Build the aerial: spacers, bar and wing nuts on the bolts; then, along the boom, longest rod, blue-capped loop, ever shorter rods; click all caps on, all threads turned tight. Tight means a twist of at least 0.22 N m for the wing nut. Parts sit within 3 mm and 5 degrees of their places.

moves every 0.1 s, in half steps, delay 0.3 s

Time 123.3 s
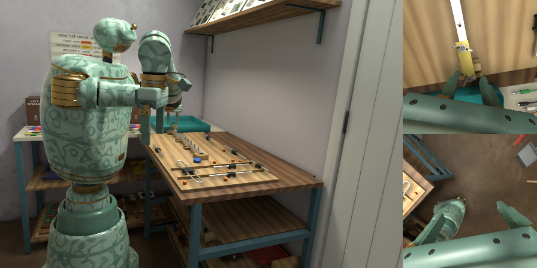C513 R471549420500600500487500401110e473527485 L458593689500600499400500493042e391541662

L500498500500382500500
L496500500500382500500e499478502
L498500499500382500500
L503500499500382500500e500482500
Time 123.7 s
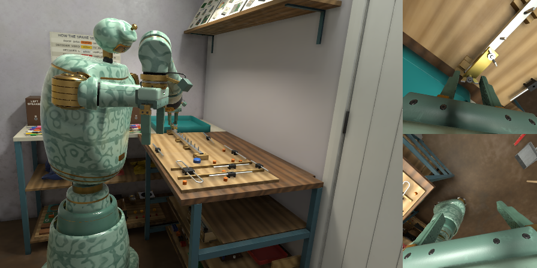C513 R471549420500600500487500401110e473527485 L458593689500600500443500418042e391535663

L500498500500382500500
L498498499500380500500e503476503
L498498499501382498500
L500500500501382498500e504478501
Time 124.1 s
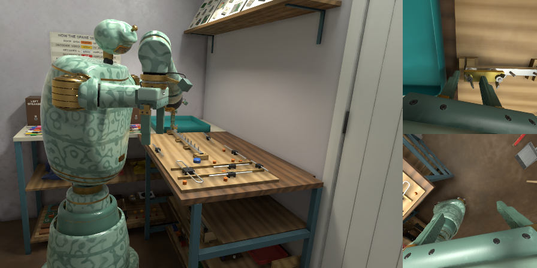C513 R471549420500600500487500401110e473527485 L458593689499600500528500404042e391530663

L500502500500382500500
L503498499498398499460e504482500
L498498499498480499460
L496498500500568500460e492516499
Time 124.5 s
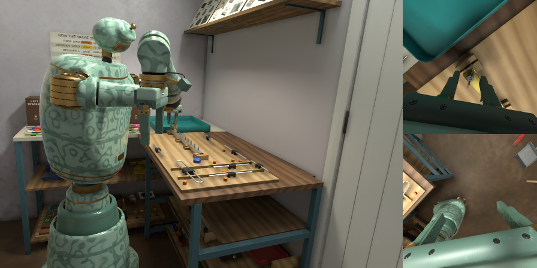C513 R471549420500600500487500401110e473528485 L458593689499600500593501462042e392525664

L498500499500612500500
L500498500500620500500e494526498
L500498500500620500500
L500498500500620500500e493524497
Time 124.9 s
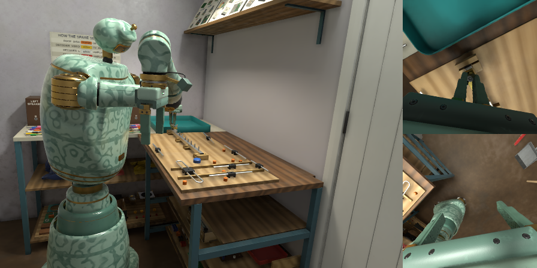C513 R471548420500600500487500401110e473527485 L458593689500600500591500458012e392524664

L500498500501618498500
L500498500503618499500e497528497
L500498500502618501500
L500498500502620501500e499526497
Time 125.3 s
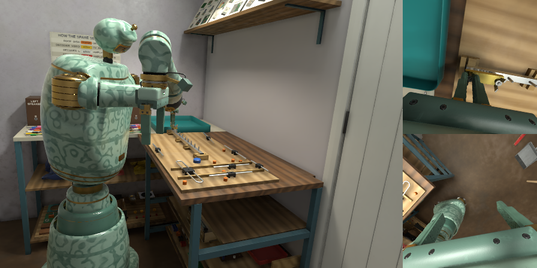C513 R471548420500600500487500401110e473527485 L458593689500600499523499403012e391529663

L498498499500620500500e499526497
L498498499501618498500
Re500500500 L501498498500618500500e501528496
L501498498500620500500
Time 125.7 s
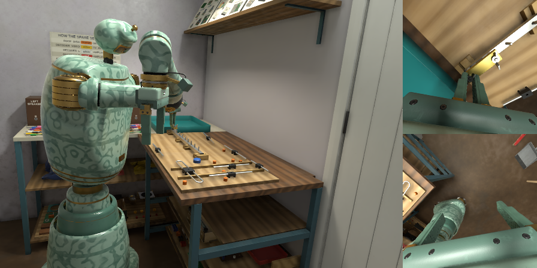C513 R471549420500600500487500401110e473527485 L458593689500600499439499421012e391534663

L500498500500620500500e504530495
L498498499500602500530
L498498499500518500500
L499498497500430500500e493482502
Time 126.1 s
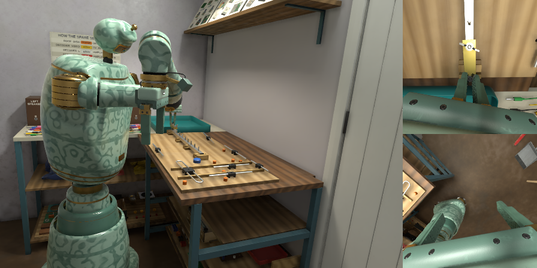C513 R471549420500600500487500401110e473527485 L458593689500600499401500487012e391540662

L500498500500390500500e497480503
L500500500500382500500
L500500500500380500500e497474503
L500498500500380500500
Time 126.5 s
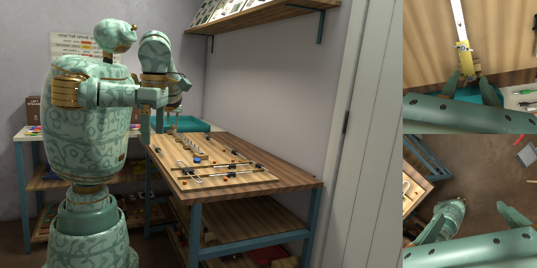C513 R471549420500600500487500401110e473527485 L458593689500600499400500504042e391541662

L500498500500382500500e501478503
L500500500500382500500
L501500498500382500500e499478502
L498498499500382500500
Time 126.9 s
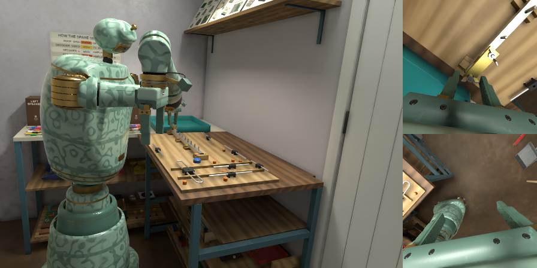C513 R471549420500600500487500401110e473527485 L458593689500600500443499418042e391535663

L497498501501382498500e499474502
L500500500500380500500e502480501
L501500498500382500500
L498500499500382500500e502478501
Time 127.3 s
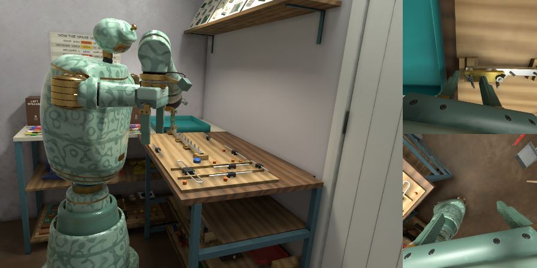C513 R471549420500600500487500401110e473527485 L458593689499600500528500404042e391530663

L498498499499382497500
L498498499498390499460e504478500
L500500500500430500460
L502500501500476500475
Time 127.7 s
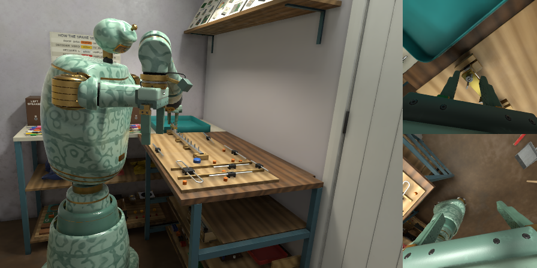C513 R471549420500600500487500401110e473527485 L458593689499600500593501462042e392525663

hold
hold
hold
L498500499500550500500e496514500
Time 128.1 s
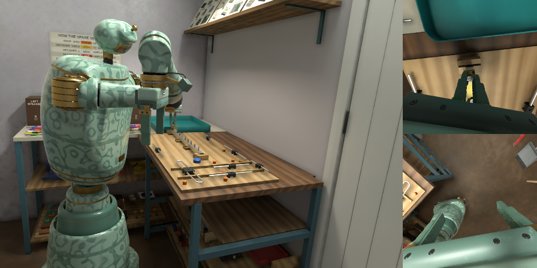C513 R471549420500600500487500401110e473527485 L458593689499600499600501504012e393522663

L498500499500598500500
L500500500500616500500e492524499
L500498500500618500500
L500498500500618500500e494522498
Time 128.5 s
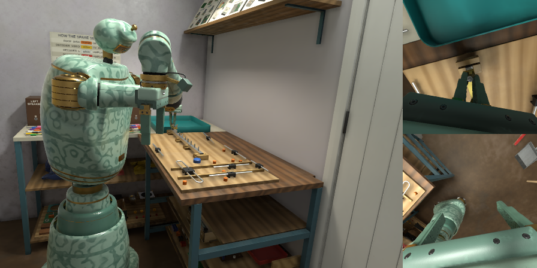C513 R471549420500600500487500401110e473527485 L458593689499600499599500489012e392523663

L498498499500618500500
L500498500502618501500e499530497
L500498500500618500500
L500498500500618500500e497528497
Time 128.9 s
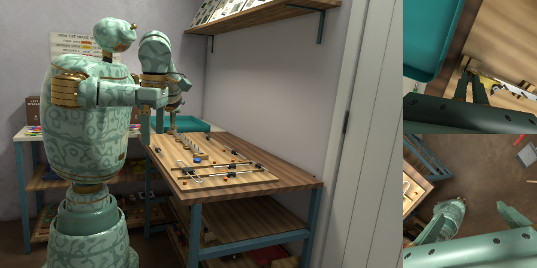C513 R471549420500600500487500401110e473527485 L458593689500600499545499411012e391528663

L498498499501618498500
L498498499501618498500e497524497
L498498499500618500500
L500498500500618500500e504526495
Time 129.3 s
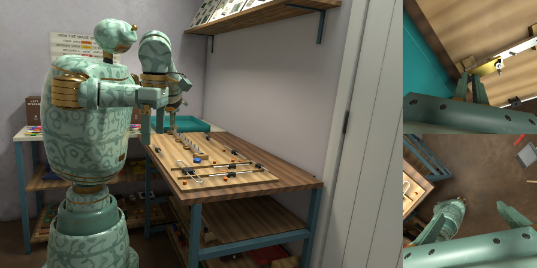C513 R471549420500600500487500401110e473527485 L458593689500600499459499409012e391533663

L500498500500618500500
L500498500500618500500e502530494
L498498499500602500530
L498498499501520498500
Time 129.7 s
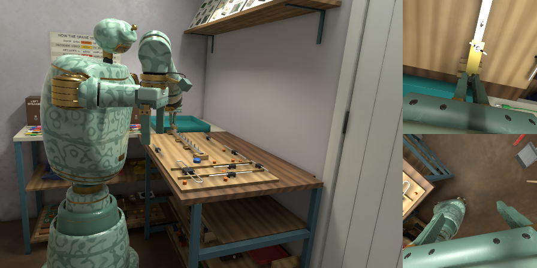C513 R471549420500600500487500401110e473527485 L458593689500600499403500474012e391538662

L498498499500430500500e497484503
L500498500500388500500
L503500499500382500500e498474506
L500500500500382500500e499480504
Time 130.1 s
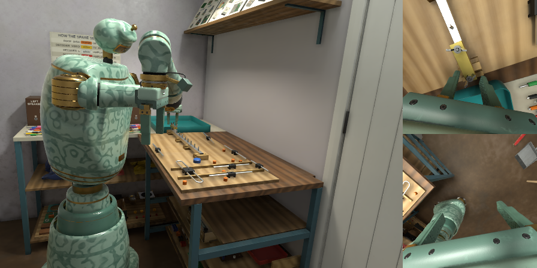C513 R471549420500600500487500401110e473527485 L458593689500600499401500513042e391542662

L498500499500380500500
L498500499500380500500e497472503
L500498500500382500500e497476501
L500498500500382500500e503476503
